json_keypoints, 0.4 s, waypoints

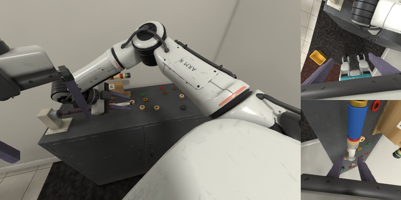R 495 -247 99, -5 -76 -65, 70 -49 52, 47. L 373 4 249, 0 0 -100, 0 -100 0, 128. Head -44 40. Camera 131 -59 455, 54 -53 -65, -70 -72 0
{"right": {"points": [501.6, -155.3, 176.3, 471.9, -230.1, 81.1, 518.7, -263.0, 116.0]}, "left": {"points": [373.4, 4.1, 368.8, 373.3, -70.1, 248.9, 373.1, 77.9, 248.6]}, "head": [-0.772, 0.707]}

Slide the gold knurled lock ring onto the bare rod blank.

{"right": {"points": [442.0, -223.7, 210.2, 443.6, -260.7, 91.7, 462.2, -312.0, 125.3]}, "left": {"points": [372.6, 3.8, 368.9, 372.7, -70.4, 249.0, 372.3, 77.6, 248.8]}, "head": [-0.771, 0.706]}
